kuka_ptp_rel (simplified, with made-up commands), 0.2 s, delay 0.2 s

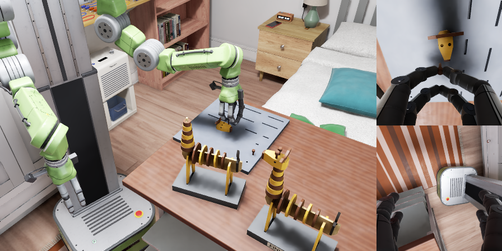R joints 3 -37 96 30 135 128 -49, 388 -194 92, -23 0 -97, -97 1 23, 126, tips 18 -74 147, 18 74 147, -18 74 147, -18 -74 147. L joints 29 -10 56 60 42 -121 -66, 478 431 95, 12 3 -99, -19 98 0, 4, tips 19 11 145, 18 -9 145, -18 -4 146, -18 5 146. Torso joints 798. Base. Camera 1160 -315 855, -62 48 -62, 63 78 -3

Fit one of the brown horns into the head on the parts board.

R: PTP_REL {A1 -0.01, A2 0.05, A3 -0.03, A4 -0.03, A5 -0.01, A6 0.01, A7 0.00}
L: PTP_REL {A1 1.23, A2 -1.61, A3 1.16, A4 0.67, A5 0.36, A6 -0.64, A7 2.00}
L: GRIP(0.0)
